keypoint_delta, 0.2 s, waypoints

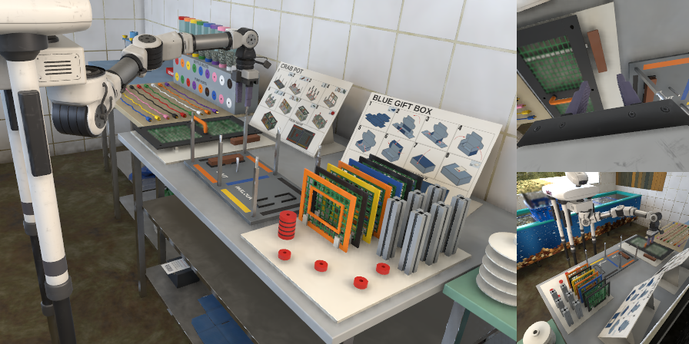R -27 431 1595, 0 100 0, 57 0 -82, 50. Base. Camera 1405, 3 41 91, 100 -6 0

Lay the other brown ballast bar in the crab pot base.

R499539503506500491495500507 B500500500
